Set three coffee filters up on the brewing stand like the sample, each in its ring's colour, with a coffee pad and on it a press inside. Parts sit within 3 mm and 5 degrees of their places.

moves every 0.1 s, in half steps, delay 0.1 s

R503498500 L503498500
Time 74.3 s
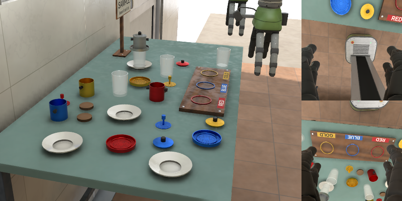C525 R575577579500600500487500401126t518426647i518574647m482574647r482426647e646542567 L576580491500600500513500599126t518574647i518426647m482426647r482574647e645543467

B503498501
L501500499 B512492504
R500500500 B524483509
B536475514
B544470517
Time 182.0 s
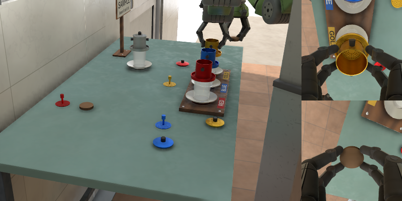C525 R594605650500600501401500486029t519477646i518523646m482523646r482477646e613561577 L563603615500600500403500524052t519534646i518467647m482466646r482534647e552552539

hold
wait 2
R497494497 L500492497
R494488494t500506499i501492498m501490497r501507498 L500480497
R483480486 L497462494
R465476476 L492448491
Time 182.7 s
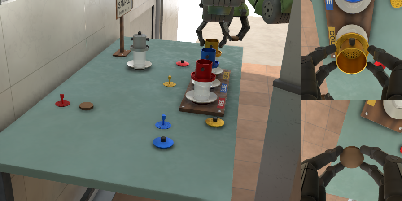C525 R593604650500600501401500486029t519477646i518523646m482523646r482477646e613560577 L563602615500600500403500524057t519537646i518464647m482463646r482537647e552551539

R444472463 L473448479t499500500i500501500m500501500r500499500
R427468452 L449462463t499496499i500507499m500506499r500493499
R414466445 L427482446t500498500i500502500m500502500r500498500
R408468442499500501500 L411498436t500498500i500503500m500503500r500497500
R408470442 L404510432t500495500i500507499m500507500r500493499
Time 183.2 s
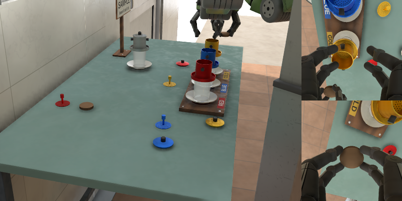C525 R578597641501600501401501486029t519477647i518522646m482523646r482477646e610558574 L554591608500600501403500524051t518534646i518467646m482467646r482533646e549550534

R410474443 L403518430t500499500i500502500m500502500r500498500
R427478443 L404522432i500498500m500499500r500502500
R453482442 L404524432t500502501m500496501r500504501
R487490439 L404524432
R519494436499500501500 L405526430
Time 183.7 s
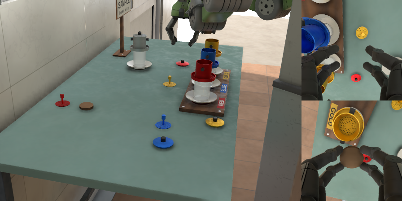C525 R559591628501600501401501486029t519477647i518522646m482523646r482477646e606556572 L532595593501600501403501524048t518533646i518469646m482469646r482532646e541554518

R531500444 L407528432
R528506460 L407530432
R517510480 L405532433
Rt499507498i501492498m501491497r501508498 L404532435
L404532435
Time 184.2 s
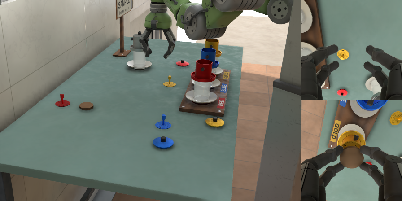C525 R563591614500600500401500486029t519477647i518522646m482523646r482477646e613557563 L505602574501600500403501524051t518534647i518467646m482466647r482533647e538558507

L404532435
Ri501492498m501491498r501507498 L405532433
L407532432
L407530432e476498496
L407532432
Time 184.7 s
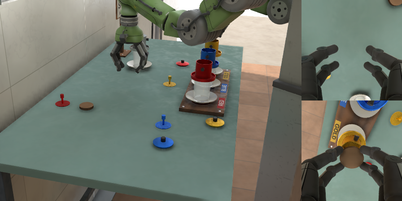C525 R563592615500600500401500486029t518477647i518523646m482523646r482477646e614557563 L481610558501600500403501524051t518534647i518467646m482466647r482533647e534560504

L407532435
L407536435
L410534438
L417534442
L435532455
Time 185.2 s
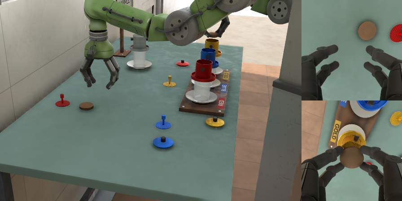C525 R563592615500600500401500486029t518477647i518523646m482523646r482477646e614557563 L460618543501600500403501524051t518534647i518467646m482466647r482533647e524559504

L460528472
L483518486
L494508494
hold
L503498500
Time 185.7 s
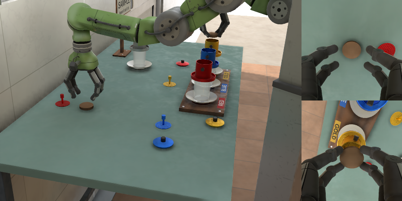C525 R563592615500600500401500486029t518477647i518523646m482523646r482477646e614557563 L447625535501600500403501524051t518534647i518467646m482466647r482533647e518560504

hold
hold
hold
R503500500 L503498500
L504498501
R503500500
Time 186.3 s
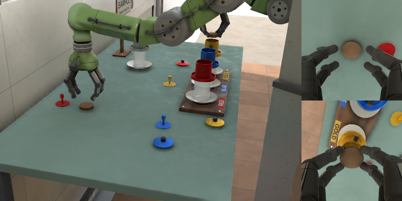C525 R563592615500600500401500486029t518477647i518523646m482523646r482477646e614557563 L448625535500600500403500524051t518534647i518467646m482466647r482533647e518560504

hold
hold
R501502499 L501508499
R503506500 L500516500
R503510500 L500528500
R503512500e500502500 L501532499
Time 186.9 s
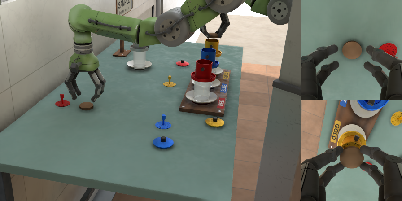C525 R563592615500600500401500486029t518477647i518523646m482523646r482477646e614557563 L448627535500600500403500524051t518534647i518467646m482466647r482533647e518560504

R503512500e503498497 L503534500
R501510499e504496496 L501528499
R503506497 L501518499
R501502499 L501510499
hold
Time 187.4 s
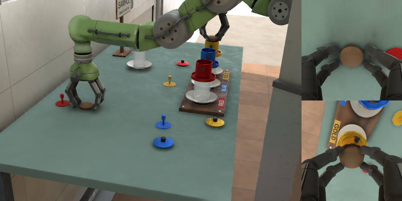C525 R563595615500600500401500486029t518477647i518523646m482523646r482477646e614557562 L448635535501600500403501524051t518534647i518467646m482466647r482533647e517562504

hold
hold
Rt500504499i500496499m500495499r500504499 Lt500494500i500505501m500506500r500494500
Rt500499500i500499500m500499500r500501500 Lt500488500i500511501m500512500r500489500
Ri500501500m500501500r500499500 Lt500488500i500512500m500512500r500488500
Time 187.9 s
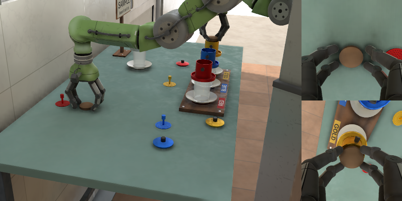C525 R563595615500600500401500486030t518477647i518523646m482524646r482477646e614558563 L447635535500600500403500524046t518531647i518469647m482468647r482531647e517562504

Rt500498500i500502500m500502500r500498500 Lt500494500i500506500m500507500r500495500
Rt500498500i500502500m500502500r500498500 Li500506500m500501500r500495500
R501500499t500497500i500503500m500503500r500497500 Lt500496498i500504498m500506498r500495498
Rt500494500i500506500m500506500r500494500 Lt500492497i500510497m500511497r500490497
Ri500505500m500504500r500496500 Lt500491497i500511496m500513496r500490496
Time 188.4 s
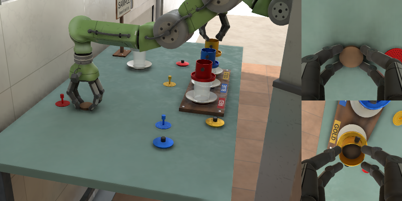C525 R563596615500600500401500486037t518473647i518526646m482527646r482473646e614558562 L448635535500600500403500524031t518522647i518476647m482475647r482523647e517562504

Rm500503500r500497500 Lr500490497
Li500510497m500511497
Ri500501500
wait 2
R503490500 L504492499
R500482503t500503500i500498500m500497500r500502500 L510482501
R494478511t500509500i500492500m500492500r500508500e489474511 L525468506e506500500
